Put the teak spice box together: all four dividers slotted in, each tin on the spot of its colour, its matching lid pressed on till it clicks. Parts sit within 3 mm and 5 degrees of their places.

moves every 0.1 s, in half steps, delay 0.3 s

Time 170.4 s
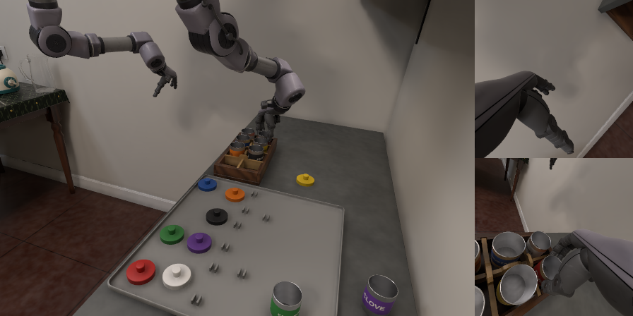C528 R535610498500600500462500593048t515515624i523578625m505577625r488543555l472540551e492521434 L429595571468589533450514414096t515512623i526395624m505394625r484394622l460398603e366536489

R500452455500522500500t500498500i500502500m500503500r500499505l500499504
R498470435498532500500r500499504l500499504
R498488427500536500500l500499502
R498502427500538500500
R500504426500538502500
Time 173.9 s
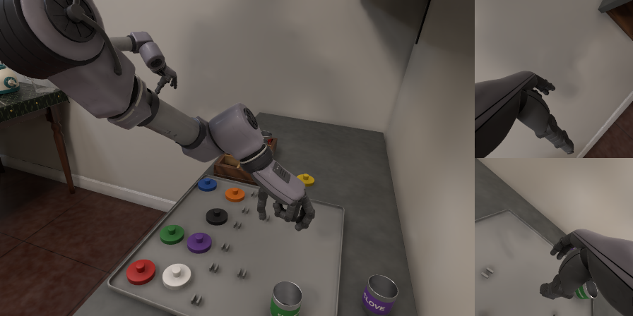C528 R533603370500600500596500470061t515509624i524585625m505585625r489540566l473538559e454512336 L429595571468589533450514414096t515512623i526395624m505394625r484394622l460398603e366536489

R500504426498538500500
R498502429500538500500
R498502429500536500500
R500502428498536500500
R500502436498532500500
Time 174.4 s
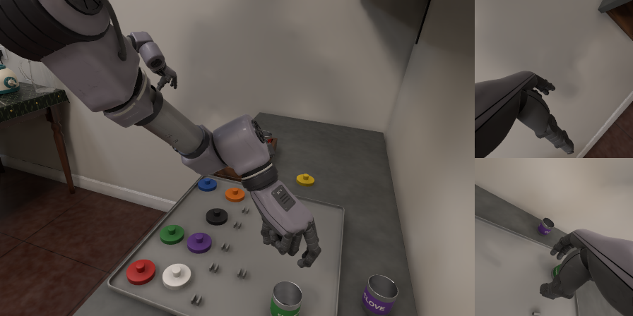C528 R533604350500600501579500439061t515509624i524585625m505585625r489540566l473538559e459506330 L429595571468589533450514414096t515512623i526395624m505394625r484394622l460398603e366536489

R499502451500524500500
R499502469500516500500
hold
R500500500
hold
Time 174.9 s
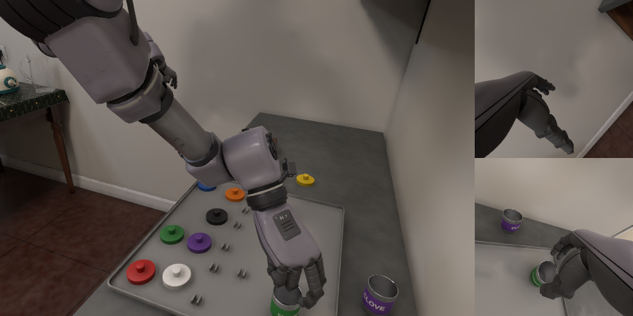C528 R533605333500600501559500419061t515509624i524585625m505585625r489540566l473538559e464501326 L429595571468589533450514414096t515512623i526395624m505394625r484394622l460398603e366536489

R500500500
R500506500
R500518502
R500526502t500504500i500496500m500497500
R498526500t500506500i500495500m500495500
R498522500i500495500m500495500
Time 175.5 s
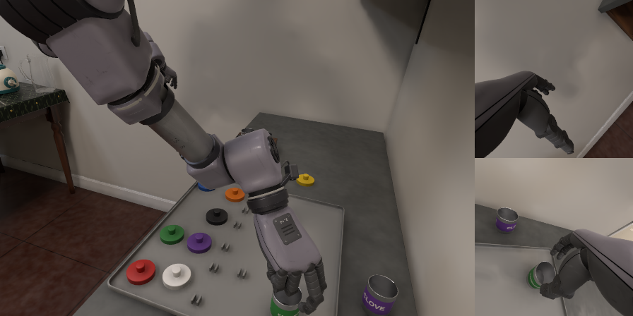C528 R533606333500600500557500418061t515509624i524585625m505585625r489540566l473538559e464501327 L429595571468589533450514414096t515512623i526395624m505394625r484394622l460398603e366536489

R500518502t500504500i500495500m500495500
R500512500t500504500i500495500m500495500
Rt500504500i500495500m500495500
Rt500504500i500495500m500495500
Ri500498500m500499500
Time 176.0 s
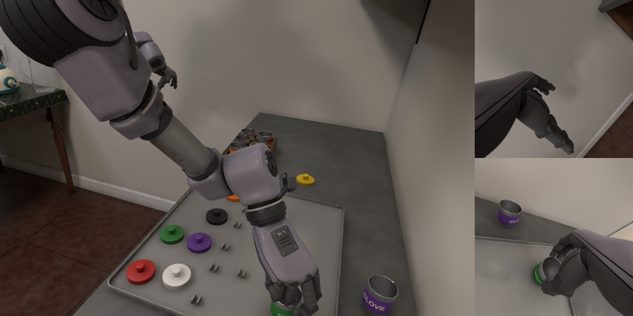C528 R532612333500600500558500418050t515514624i523579625m505579625r489540566l473538559e462507331 L429595571468589533450514414096t515512623i526395624m505394625r484394622l460398603e366536488

Rt501512498i500496499m500496498r500500498l500500498
R500484502t502520496i499492498m500492497r500500497
R501454506500498500500t502522495i499490498m500490497l500500497
R499434521500492500500t502522495i499488498m500489497r500500497
R495432548500482500500m500488497r500500497l500500498
R491444578500474500500l500500498
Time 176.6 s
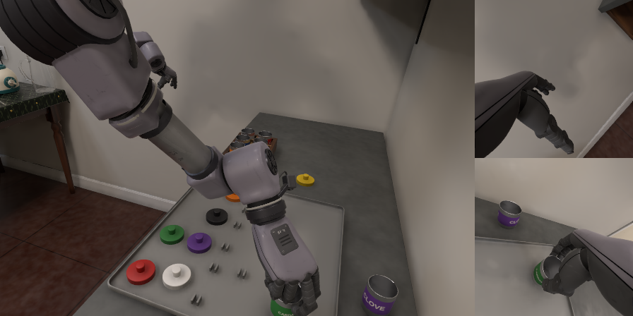C528 R532609333500600500558500418042t515518624i523575625m505576625r489540564l473538558e462507331 L429595572468589533450514414096t515512623i526395624m505394625r484394622l460398603e366536489

R491470594500468500500r500500497l500500498
R490488603500464502500
R489496607500462502500r500501497l500501498
R491498607500464500500
R491498607502464500500
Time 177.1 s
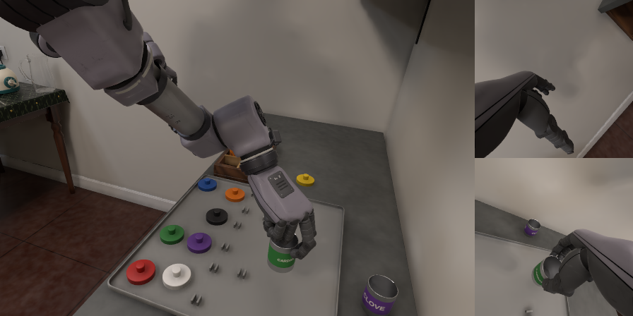C528 R531596351500600500574500433042t515518624i523575625m505575625r489540559l473538554e462498324 L429595571468589533450514414096t515512623i526395624m505394625r484394622l460398603e366536489

R491498605502464500500r500501499l500501498
R489498605500462500500
R489498607500462500500
R491498605502464500500
R491496607502462500500
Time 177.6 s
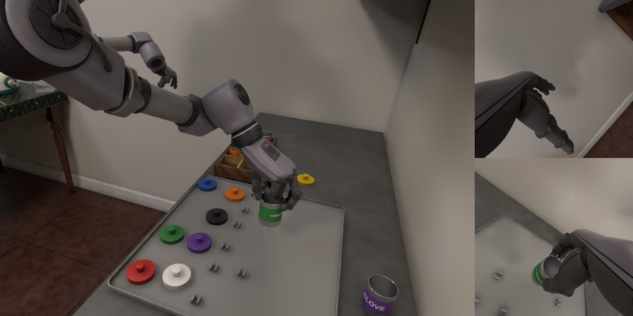C528 R528595381500600500593500463042t515518624i523575625m505575625r488542557l473539552e449514338 L429595571468589533450514414096t515512623i526395624m505394625r484394622l460398603e366536488

R489496605500462500500
R488498603500464500500
R489498605502464502500
R491498605502464502500
R491496607500462500500
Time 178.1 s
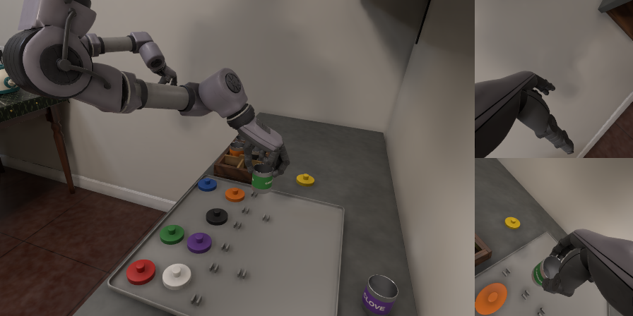C528 R525594410500600499600500497042t515518624i523575625m505575625r488542556l472539551e438527359 L429595571468589533450514414096t515512623i526395624m505394625r484394622l460398603e366536488

R491496605500462500500
R490498603502464500500
R490498592502468500500
R493498569500476500500
R497498542500484502500
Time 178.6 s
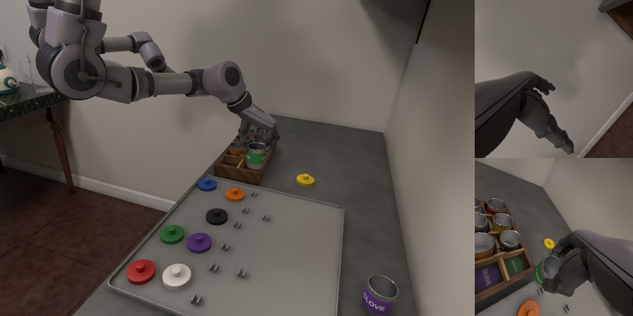C528 R522593439500600500595500532042t515518624i523575625m505575625r488542556l472539551e434533383 L429595571468589533450514414096t515512623i526395624m505394625r484394622l460398603e366536488

R498500517t501521495r500501499l500501500
R498500502
R500500498
hold
hold
